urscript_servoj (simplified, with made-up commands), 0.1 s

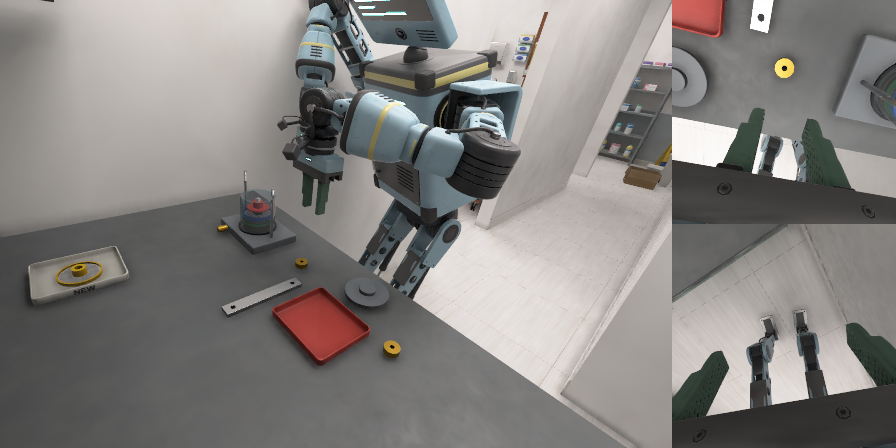R joints 160 -4 -147 122 -40 29 -115, 359 -71 118, 0 0 -100, 0 -100 0, 110. L joints 101 52 -76 107 87 -99 70, 473 266 155, 0 1 -100, 28 -96 0, 37. Torso joints 465. Base. Camera 748 882 461, -43 -78 -46, -90 42 12
right: servoj([2.7905, -0.0622, -2.5584, 2.1253, -0.6980, 0.4992, -2.0021])
right: rq_move(0)
left: servoj([1.7627, 0.9005, -1.3318, 1.8621, 1.5177, -1.7213, 1.2275])
left: rq_move(170)
set_torso([0.465])
set_base([0.000, 0.000, 0.0000])

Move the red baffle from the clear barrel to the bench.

right: servoj([2.7896, -0.0613, -2.5590, 2.1253, -0.6983, 0.4986, -2.0027])
left: servoj([1.8016, 0.7531, -1.3186, 1.7643, 1.5260, -1.7648, 1.2775])
